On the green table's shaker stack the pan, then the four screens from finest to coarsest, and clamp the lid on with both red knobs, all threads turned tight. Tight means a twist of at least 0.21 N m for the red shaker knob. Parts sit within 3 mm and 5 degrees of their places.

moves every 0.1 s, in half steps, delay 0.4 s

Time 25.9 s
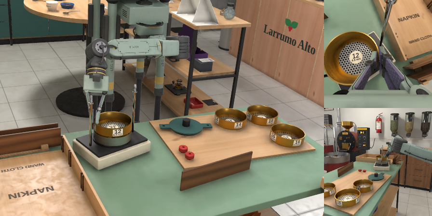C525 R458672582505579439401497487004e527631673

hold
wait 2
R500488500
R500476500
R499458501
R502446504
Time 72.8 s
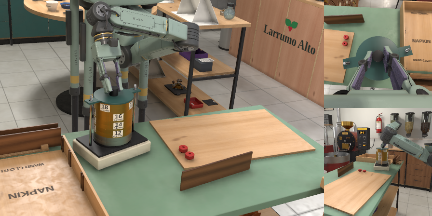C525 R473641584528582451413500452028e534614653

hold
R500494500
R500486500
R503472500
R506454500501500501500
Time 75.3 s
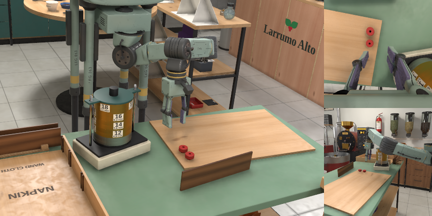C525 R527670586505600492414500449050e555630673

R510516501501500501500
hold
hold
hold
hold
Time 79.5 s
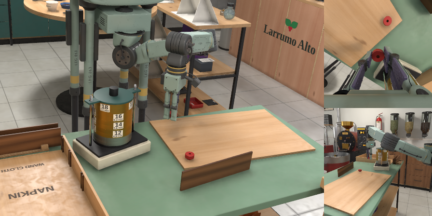C525 R522662593500600500469500405030e553624675

R450446520501450501500e480478493
R464460516501464501500e484478497
R478476510501478501500
R492490503500490500500
hold
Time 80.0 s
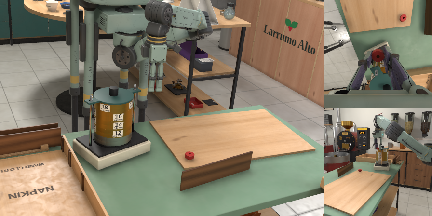C525 R504641600500600499530499405030e546609676

hold
hold
hold
R500500500
hold
hold
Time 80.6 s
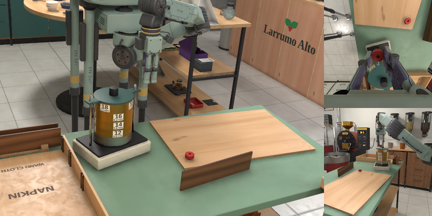C525 R500637602500600500543499410030e543605676

R493500496
R481500491
R467498483
R458500478
R462504482500504503500
R474508487500510503500
R487508494500520500500
R497506497499528499500
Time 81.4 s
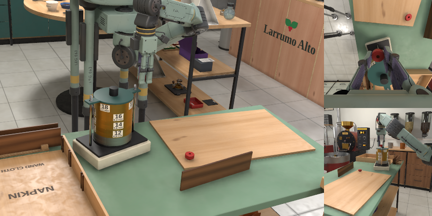C525 R495636600501600500543500410030e541604673

R500504500499532501500
R500506500500528500500
R500512500500524500500
R500516500500522500500
R500514500500516500500
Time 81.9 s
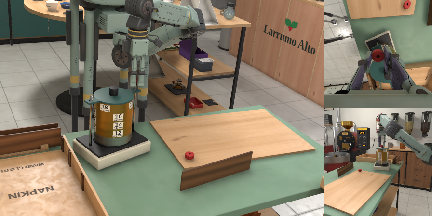C525 R490638597500600500530500405030e539605668

R500508500500508500500e504512493
hold
R500500500500502500500
hold
hold
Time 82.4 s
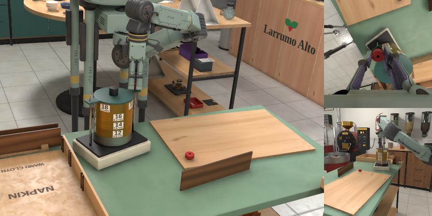C525 R490641597500600500508500400030e540608667

R500500500500520500500
R500500500500544500500
R501500499500570500500
R501500499500592500500
R501500499500602500500
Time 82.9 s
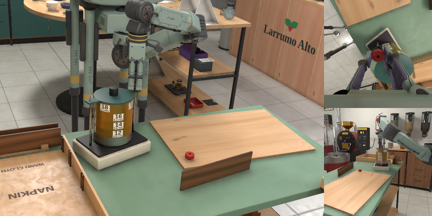C525 R490641597500600500504500400030e541610666

R501500499499606499500e502518489
R501500499499602499500e501510493
R500500497500604500500e500500500
R500500497500602500500e499502499
R500500497499604499500e500498503
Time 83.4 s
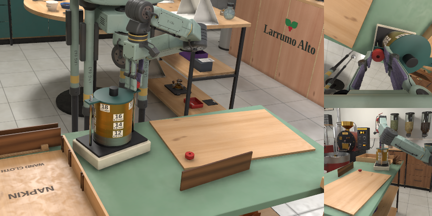C525 R490641597500600500433500426030e542616662

R500500497499604501500e501502499
R499500499499602501500e500498503
R497500497499602499500e499502499
R497500497500606500500e500498503
R497500497499604501500e500496503
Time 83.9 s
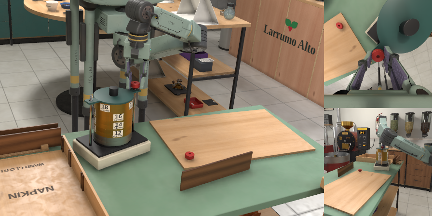C525 R490642598500600500401500517030e542617661

R496500499499604501500e500496503
R496500499500606500500e500500500
R496500499500604500500e500500500
R497500500499604501500e501504499
R497500500499604501500e501500501
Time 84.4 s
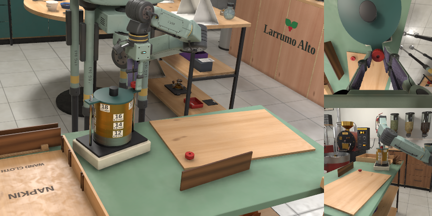C525 R491642597500600500460500592030e542617661

R496500502500604500500e500502497
R496500502500606500500e500500500
R496500502500606500500e500502500
R496500502500604500500e500498503
R497500503500604500500e501502499
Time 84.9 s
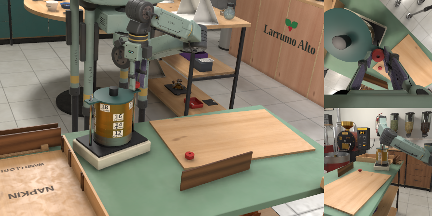C525 R490642597500600500554500584030e542617661

R497500503500598500500e501500501
R499500501500582500500
R499500501500556500500
R499500501500530500500e500504497
hold
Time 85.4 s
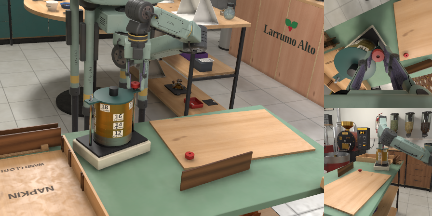C525 R490642597500600499600500500030e542618661

hold
R500500503501478501512
R500500503501454501500
R500500500500426500500
R500500500500402500500
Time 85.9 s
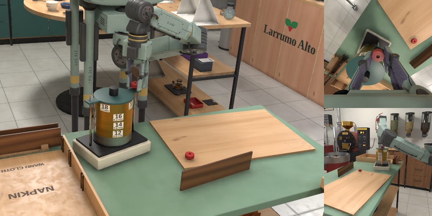C525 R490642597500600499594500465030e542619660

R500500500500394500500
R500500500500392500500e490456526
R500500500500390500500e495476514
R500498500500392500500e497492506
R501500499500394500500e500502500
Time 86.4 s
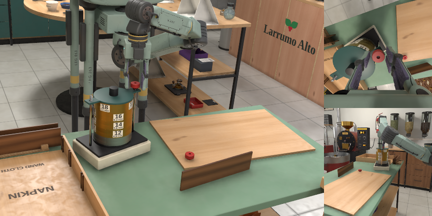C525 R490642597500600500596500527042e542614663

R500500500500390500500e501504499
R500500500499394501500e500498503
R500500500499394501500e500500500
R500500500500392500500e500500500
R500500500501392501500e499500499
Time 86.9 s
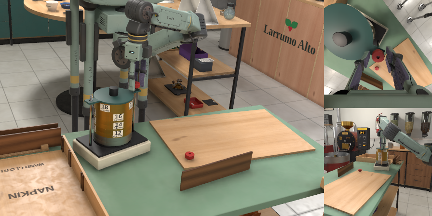C525 R490642597500600500526500597042e540609667

R500500500500394500500e501502499
R500500500500392500500e500498500
R500500500500392500500e501502499
R500500500500394500500e500500500
R500500500500390500500e500500500
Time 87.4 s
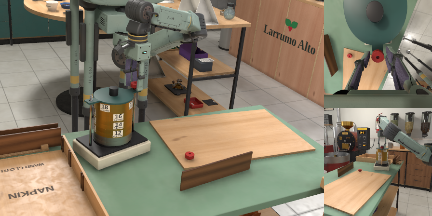C525 R490642597500600500431500573042e540609667

R500500500500394500500e500502500
R500500500500394500500e499498501
R500498500500392500500e500502500
R500498500500390500500e500498500
R500500500500394500500e500500500
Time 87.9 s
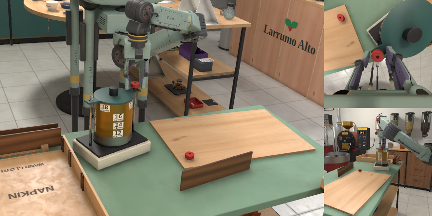C525 R490642597500600500402500478042e541609667

R500500500500394500500e501502499
R500500500500394500500e500498503
R500500500500416500500
R500500500500444500460
R500500500500472500460
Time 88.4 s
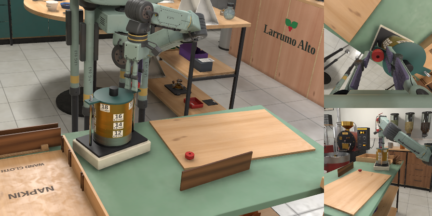C525 R490642597500600500468500405042e540608667

R500500500500496500460
R500500500500518500500
R500500500499540501500
R500500500500568500500
R500500500500592500500e510540474
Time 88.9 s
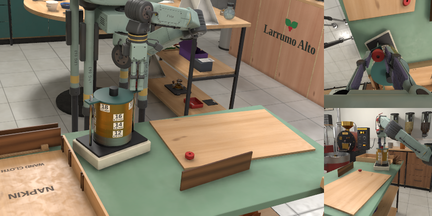C525 R490642597500600500524500403032e539606668

R500500500500602500500
R499500499500600500500
R499500499500600500500
R499500499500600500500e501512493
R499500499500602500500e500502497
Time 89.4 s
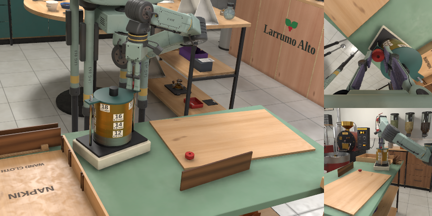C525 R490642597500600500466500406029e541611665

R499500499500602500500e500500500
R499500499500602500500e499500499
R499500499500600500500e499496501
R499500499500600500500e499500499
R499500499500602500500e499496501
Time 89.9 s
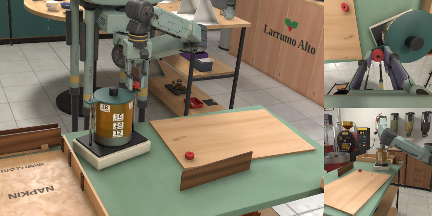C525 R490642597500600500403500475029e542617661

R499500499500604500500e499500499
R497500500500602500500e500498500
R497500500500600500500e499500499
R497500500500602500500e499496501
R497500500500600500500e499500499
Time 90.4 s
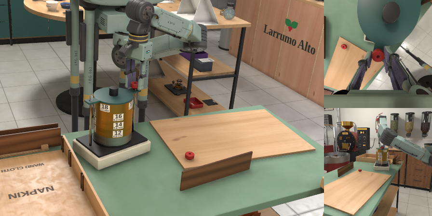C525 R490642597500600500424500565029e542617662

R497500500500602500500e500498500
R497500500500604500500e501504499
R497500500500602500500e500498503
R497500500500600500500e500500500
R499500501500600500500e500498503
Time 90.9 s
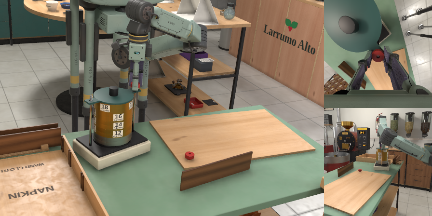C525 R490642597500600500510500599029e542617661

R499500501500602500500e501500501
R499500501500602500500e500498503
R499500501500602500500
R499500501500598500500e502520489
R499500501500576500500e501500501
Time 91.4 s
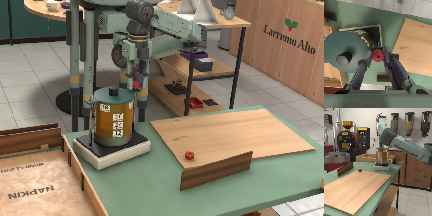C525 R490642597500600500588500548029e542617661

R499500501500556500500e500490508
R499500501500530500500
hold
hold
R500500500500480500512
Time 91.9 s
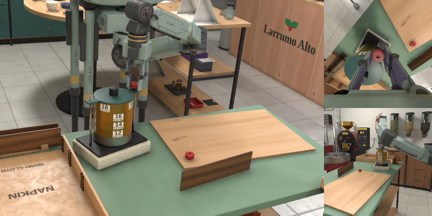C525 R490642597500600500594500467029e542619660

R500500500500456500500
R500500500499430501500
R501500501500410500500
R500500500500402500500e493460526
R500498500500400500500
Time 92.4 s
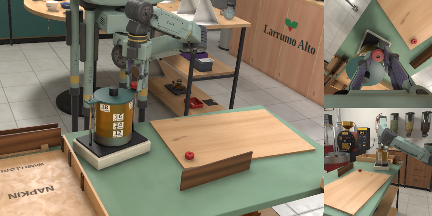C525 R490642597500600500595500469031e542618661

R500498500500400500500e498484511
R500500500499398501500e501500501
R500502500499398501500e503504500
R500500500500400500500e503506497
R500500500500400500500e500500500
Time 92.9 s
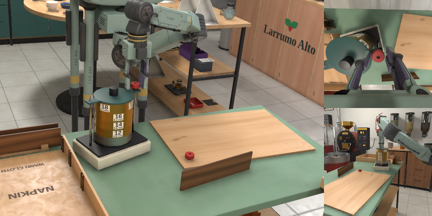C525 R490642597500600500585500553042e540609666

R500500500500398500500e499498501
R500500500500400500500e499496504
R500500500500400500500e501504499
R500500500500398500500
R500500500499398501500e501500501
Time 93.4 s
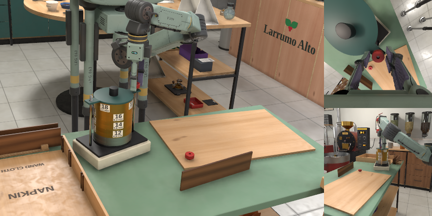C525 R490642597500600500504500600042e541609666

R500498500499396501500e503502500
R500500500501400501500e500504497
R500500500501398501500e501506496
R500500500500400500500e500500500
R500500500500400500500e500502497
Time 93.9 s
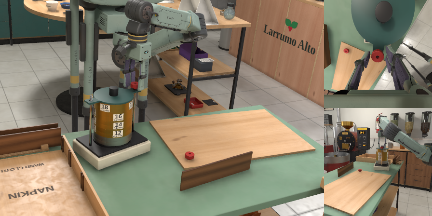C525 R490642597500600499420500560042e541609667

R500500500500400500500e499496501
R500500500500400500500e500500500
R500500500500400500500e500500500
R500502500500400500500e501502499
R500500500500398500500e497494503
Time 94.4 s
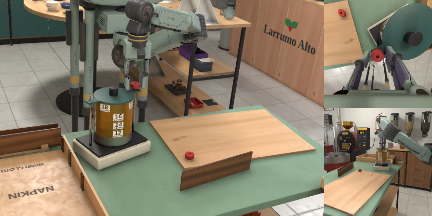C525 R490642597499600500405499468042e541609666

R500500500500398500500e499498501
R500500500501402501500e501502499
R500500500501420501500e503508494
R500500500500444500460
R500500500500474500460
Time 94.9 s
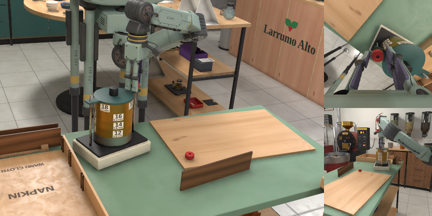C525 R490642597500600500472500404042e541609667

R500500500500498500460
R500500500500520500500
R500500500500540500500
R500500500500566500500
R500500500500590500500e507538477
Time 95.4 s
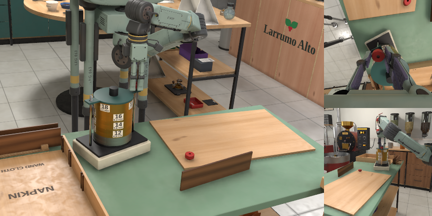C525 R490642597500600500524500403031e541608667

R500500500500600500500
R500500500500602500500
R499500499500602500500e503510494
R499500499500602500500e500500500
R499500499500600500500e500496503
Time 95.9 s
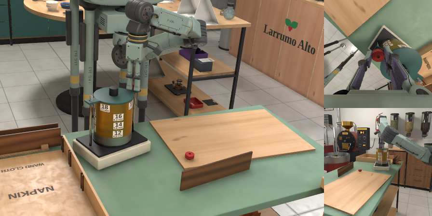C525 R490642597500600500467500406029e542614664

R499500499500602500500e500502500
R499500499499602501500e500498503
R499500499499602501500e500500500
R499500499500600500500e500498500
R499500499500600500500e501504499
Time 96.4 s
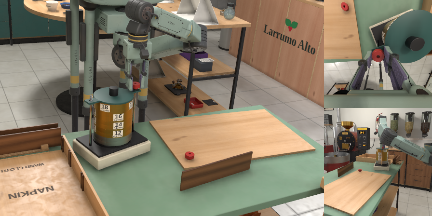C525 R490642597500600500404500473029e542617661

R496500499499600501500e500498500
R497500500499602501500e500500500
R497500500500602500500e499498501
R497500500500600500500e500502500
R497500500500602500500e500496503
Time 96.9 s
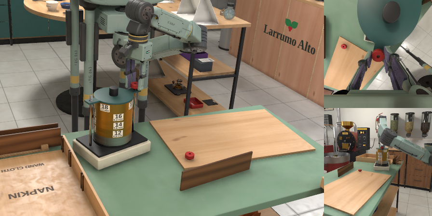C525 R490642597500600500424500565029e542618661

R497500500500604500500e500500500
R497500500500602500500e500500500
R497500500500602500500e500500500
R497500500500602500500e500498503
R499500501500602500500e500500500
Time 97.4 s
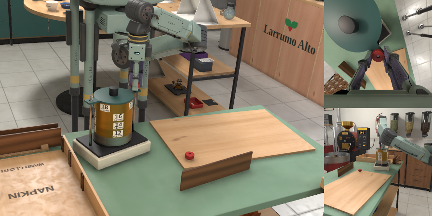C525 R490642597500600500510500600029e542617661

R499500501500600500500e501498501
R499500501500600500500e501502499
R499500501500602500500e500498503
R499500501500598500500
R499500501500580500500
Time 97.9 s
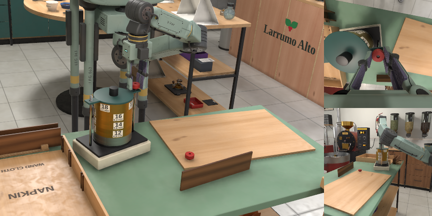C525 R490642597500600500587500548029e542618661

R499500501500554500500
R499500501500530500500
hold
hold
R500500500500478500512
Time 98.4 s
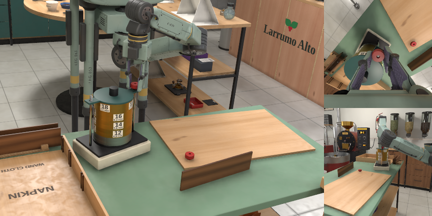C525 R490642597500600500594500467029e542620660

R500500500500452500500e501480514
R500500500500424500500
R501500501500402500500
R501500501500392500500
R500500500501392501500e492460527
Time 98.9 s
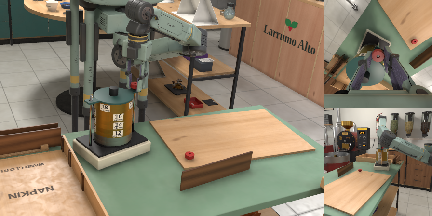C525 R490642597500600500595500469031e542621659

R500500500500390500500
R500498500500394500500e498486511
R500498500499394501500e504506498
R501502499499390501500e501500501
R500500500500392500500e501502499
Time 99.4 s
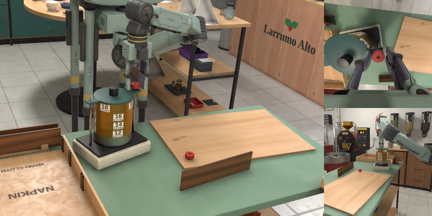C525 R490642597500600500580500560042e541611665

R499498501500392500500e500500500
R500500500500392500500e500500500
R500502500500390500500e501502499
R500500500500390500500e499498501
R500500500500392500500e500502500
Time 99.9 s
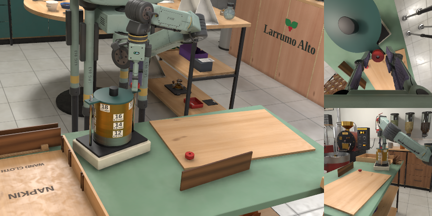C525 R490642597500600500490500600041e541609667

R500500500500390500500e500500500
R500500500500392500500e500498500
R500500500500392500500e501502499
R500500500500392500500e500498503
R500500500500390500500e500502500
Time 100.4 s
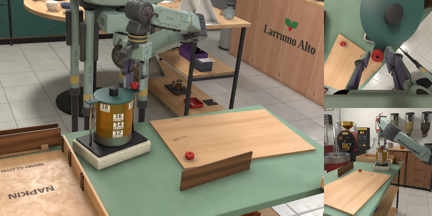C525 R490642597500600500409500542041e541609667

R500500500500392500500e501500501
R500500500500390500500e500500500
R500500500500390500500e500502500
R500500500500390500500e501504499
R500500500500398500500e503506497
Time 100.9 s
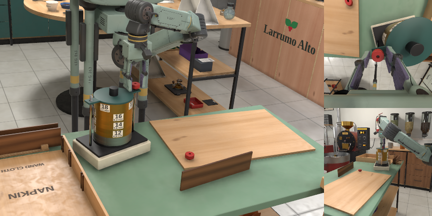C525 R490642597500600500418500443041e541609667

R500500500500418500500
R500500500500444500460
R500500500500470500460
R500500500500496500460
R500500500500518500500
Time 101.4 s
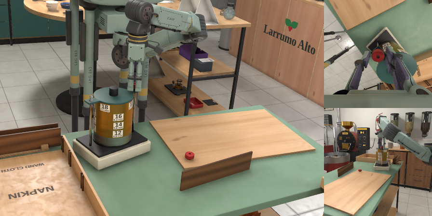C525 R490642597500600500503500400041e541609666

R500500500500540500500e508522488
R500500500500568500500
R500500500500590500500
R500500500500600500500
R500500500500602500500
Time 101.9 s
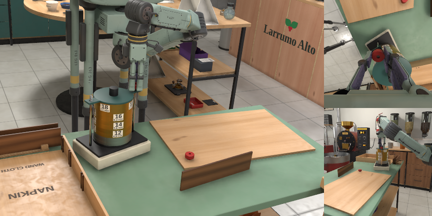C525 R490642597500600500512500401030e540608667

R499500499500600500500e502522486
R499500499500600500500e501512493
R499500499500600500500e500500500
R499500499500602500500e500500500
R499500499500602500500e500498500
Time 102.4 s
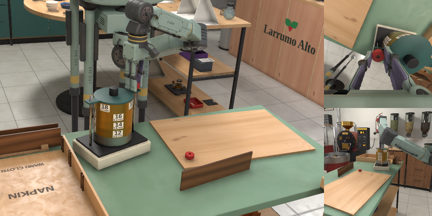C525 R490642597500600500432500427029e542616662

R499500499500600500500e499500499
R499500499500602500500e499500499
R499500499500600500500e499500499
R496500499500602500500e499496501
R496500499500602500500e499498499
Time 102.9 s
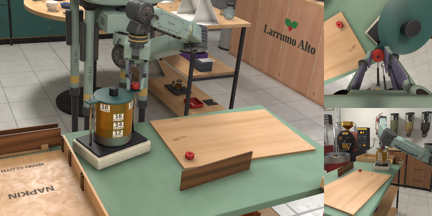C525 R490642597500600500401500514029e543618661

R497500500500602500500e499498499
R497500500500602500500e499500499
R497500500500600500500e499496501
R497500500500604500500e500498500
R497500500500602500500e500500500
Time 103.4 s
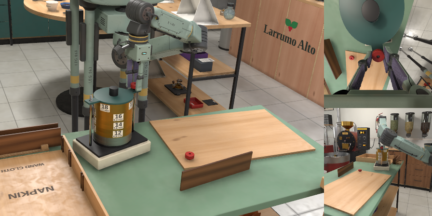C525 R490642597500600500455500589029e542618661

R497500500500602500500e500500500
R496500502500602500500e500496503
R499500501500602500500e501500501
R499500501500602500500e500500503
R499500501500602500500e501502501
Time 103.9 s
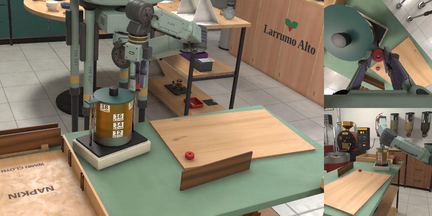C525 R490642597500600500548500588029e542618661

R499500501500602500500e503508497
R499500501500598500500e501500501
R499500501500578500500
R499500501500552500500
R500500500500528500500
